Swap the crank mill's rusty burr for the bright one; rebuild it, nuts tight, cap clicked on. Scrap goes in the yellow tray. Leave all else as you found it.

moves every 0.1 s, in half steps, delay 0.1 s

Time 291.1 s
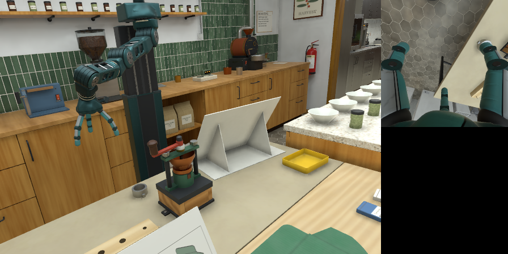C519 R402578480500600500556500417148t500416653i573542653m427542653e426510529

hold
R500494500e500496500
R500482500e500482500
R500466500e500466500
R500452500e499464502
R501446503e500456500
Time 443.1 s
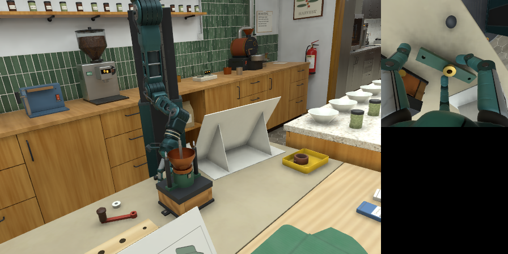C519 R476626476500600500560500580084t500419652i530518652m470517652e456551545

Ri490494503m510494503
Ri490494502m510494502
Ri490494502m510494502
Ri488493500m513493499
Ri489494500m513493499
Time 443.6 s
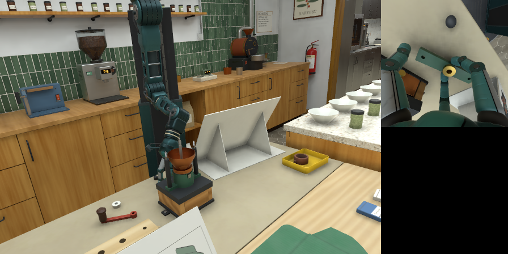C519 R476625476500600500560500580068t500419652i521512656m480511656e456551545

Ri487492498m515492497
Ri485491496m516491495
hold
hold
R498492500
R498474498
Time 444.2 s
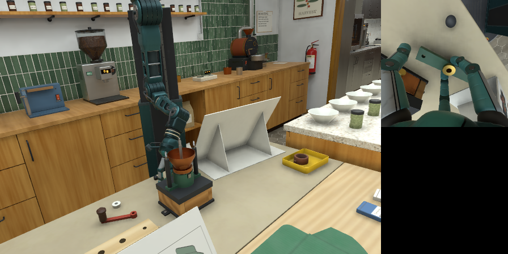C519 R476625476500600500559500580068t500419652i520512659m481511658e456551546

R500448496498502500500
R501424494498504500500
R505404487500508500500
R506396479502508500500
R509394467502510500500
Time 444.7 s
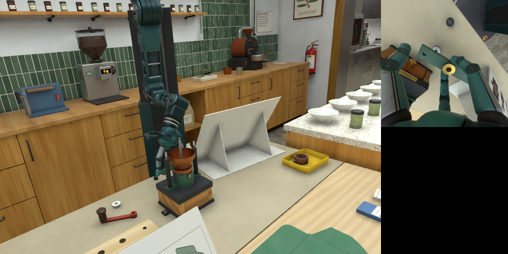C519 R476607474500600499563501578068t500419652i521512659m482510658e456551545

R512398459500510500500
R515400448500510500500
R514404442502510500500
R518410436502512500500
R519416430500512500500
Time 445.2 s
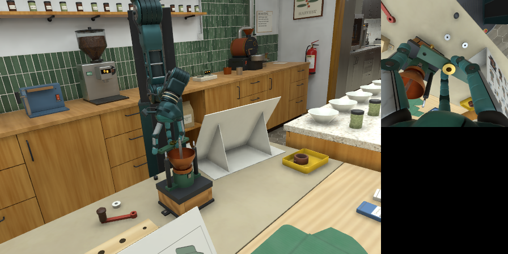C519 R479582462500600500569500572068t500419652i521512659m482510658e466550526

R521422424500510500500
R522426419500510500500
R522440421500508500500
R521456428500506500500
R515480444500504500500
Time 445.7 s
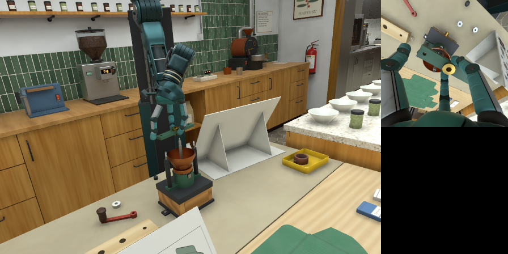C519 R485563440500600500576500566068t500419652i521512659m482510658e476542502

R510498463
hold
R502500496
hold
hold
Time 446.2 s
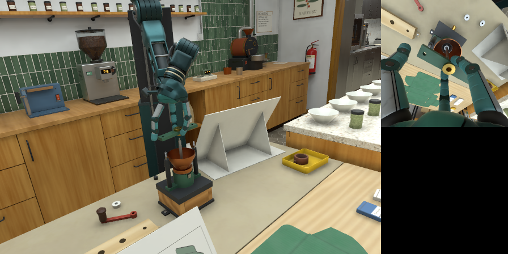C519 R487563435500600500576500565068t500419652i521512659m482510658e478540498

R502504500497494506500
R504510500493488511500
R504518502495490509500
R500524502
R500532502
